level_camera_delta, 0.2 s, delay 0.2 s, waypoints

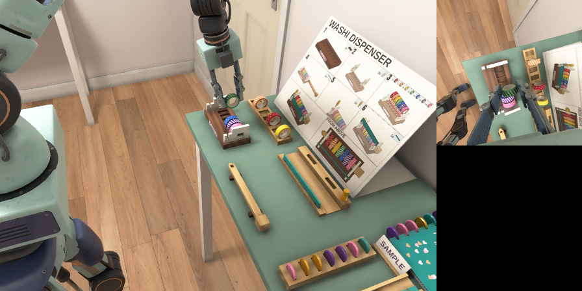R 34 568 829, 20 98 8, 92 -22 33, 40. Base. Camera 672, 0 67 74, 100 0 0

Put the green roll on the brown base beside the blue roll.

R495526493502500494498 B500500500
